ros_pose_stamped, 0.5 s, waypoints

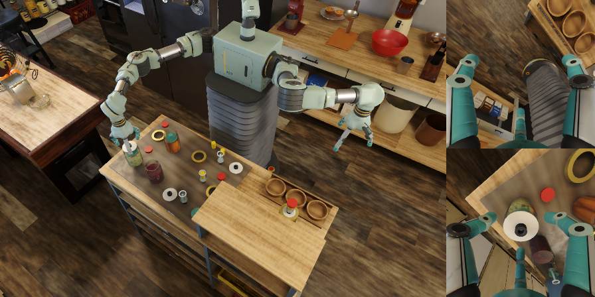R 641 -247 145, 0 0 -100, -46 89 0, 89, tips 0 -53 147, 45 26 146, -45 26 146. L 163 587 281, 0 0 -100, 96 -27 0, 142, tips 0 82 147, 71 -41 147, -71 -41 147. Base. Camera 1094 626 1221, -50 -36 -79, -57 82 -1
right_pose: {position: {x: 0.6409, y: -0.2475, z: 0.1448}, orientation: {x: 0.236, y: -0.972, z: 0.002, w: 0.001}}
right_gripper: {position: 0.0892}
right_thumb: {thumb_x: 0.0000, thumb_y: -0.0529, thumb_z: 0.1465}
right_index: {index_x: 0.0455, index_y: 0.0262, index_z: 0.1465}
right_middle: {middle_x: -0.0454, middle_y: 0.0262, middle_z: 0.1463}
left_pose: {position: {x: 0.1634, y: 0.5865, z: 0.2808}, orientation: {x: 0.796, y: 0.605, z: 0.000, w: 0.000}}
left_gripper: {position: 0.1421}
left_thumb: {thumb_x: 0.0000, thumb_y: 0.0820, thumb_z: 0.1466}
left_index: {index_x: 0.0711, index_y: -0.0410, index_z: 0.1465}
left_middle: {middle_x: -0.0711, middle_y: -0.0410, middle_z: 0.1465}
base: {forward: 0.0000, left: 0.0000, turn_left: 0.000}

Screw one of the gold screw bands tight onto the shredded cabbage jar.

right_pose: {position: {x: 0.6384, y: -0.2477, z: 0.1636}, orientation: {x: 0.236, y: -0.972, z: 0.001, w: 0.001}}
right_gripper: {position: 0.0894}
right_thumb: {thumb_x: 0.0000, thumb_y: -0.0525, thumb_z: 0.1465}
right_index: {index_x: 0.0461, index_y: 0.0264, index_z: 0.1464}
right_middle: {middle_x: -0.0458, middle_y: 0.0263, middle_z: 0.1463}
left_pose: {position: {x: 0.1634, y: 0.5865, z: 0.2808}, orientation: {x: 0.796, y: 0.605, z: 0.000, w: 0.001}}
base: {forward: 0.0001, left: 0.0002, turn_left: 0.000}
